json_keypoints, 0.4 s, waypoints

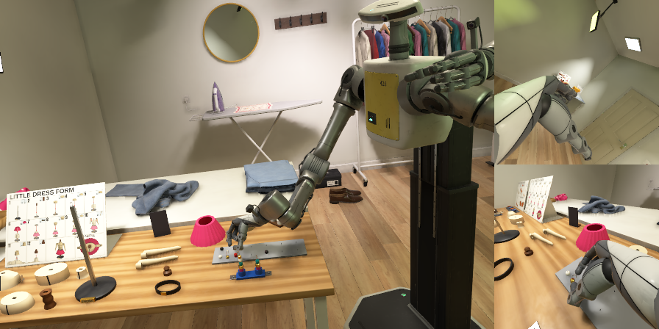R 696 -18 795, 54 20 -82, 34 -94 0, 8, tips 17 33 122, 18 68 124, 7 47 80, -10 43 71. L 329 530 1380, 97 -19 -11, -20 -98 -9, 104, tips 9 10 133, 25 -112 135, 6 -113 135, -11 -113 131. Base. Camera 800 1211 1481, -15 -94 -30, -97 20 -13
{"right": {"points": [631.2, -42.3, 893.2, 691.0, -5.2, 794.9, 700.6, -31.8, 794.8], "thumb": [16.8, 33.2, 122.4], "index": [18.2, 68.4, 123.9], "middle": [6.7, 46.9, 79.8], "ring": [-10.5, 43.4, 71.1]}, "left": {"points": [212.4, 553.1, 1393.1, 316.9, 469.8, 1373.9, 341.9, 590.5, 1385.1], "thumb": [8.8, 9.9, 133.1], "index": [24.9, -112.5, 134.8], "middle": [6.5, -112.6, 135.3], "ring": [-11.4, -113.3, 131.3]}, "base": [0.0, 0.0, 0.000]}

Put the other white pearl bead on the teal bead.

{"right": {"points": [659.4, -63.4, 880.9, 722.5, -32.0, 782.8, 729.9, -59.2, 782.9], "thumb": [16.5, 33.7, 122.3], "index": [17.8, 67.6, 123.7], "middle": [6.6, 47.1, 79.9], "ring": [-10.5, 43.4, 70.9]}, "left": {"points": [212.3, 552.9, 1393.0, 316.8, 469.6, 1373.9, 341.8, 590.2, 1385.2]}, "base": [-0.1, 0.0, 0.000]}
